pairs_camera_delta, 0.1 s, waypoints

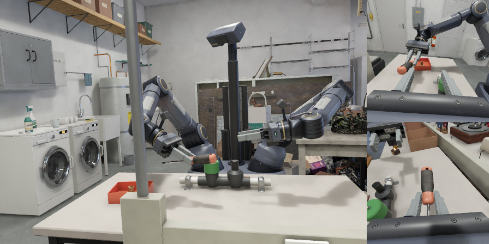R 25 122 978, 81 49 -32, -43 13 -90, 26. L 197 48 1002, -96 16 24, 22 -12 97, 58. Base. Camera 373, -5 -99 -10

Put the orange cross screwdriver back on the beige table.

R: position x=-18 y=+37 z=-43 rotation rx=+1.1 ry=+10.4 rz=+2.4 grip=-10 | L: position x=-1 y=+0 z=+0 rotation rx=+0.0 ry=-0.4 rz=+0.0 | base forward=+0 left=+0 turn_left=+0.0
